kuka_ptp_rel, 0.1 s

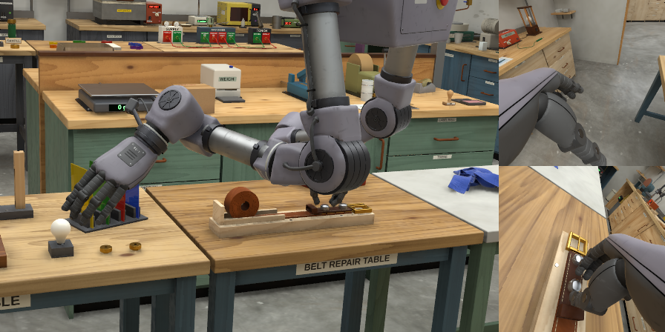R joints 5 6 68 -20 -99 136, 324 -411 67, 0 0 -100, -73 -69 0, 27, tips 15 26 124, 22 68 125, 5 69 125, -12 42 59, -27 39 53. L joints -23 6 119 -38 -80 115, 328 412 248, 48 9 -87, 17 -98 0, 96, tips 15 12 123, 26 -105 124, 5 -106 125, -16 -106 122, -40 -102 103. Torso joints 723. Base. Camera -663 1326 682, 56 -79 -26, -80 -59 6

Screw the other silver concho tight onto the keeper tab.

R: PTP_REL {A1 -3.68, A2 -0.31, A3 3.43, A4 -3.45, A5 6.34, A6 -8.68}
R: GRIP(30.6)
R: SET_ring({ring_x 0.1, ring_y 0.2, ring_z 1.6})
R: SET_little({little_x 0.1, little_y -0.4, little_z 1.6})
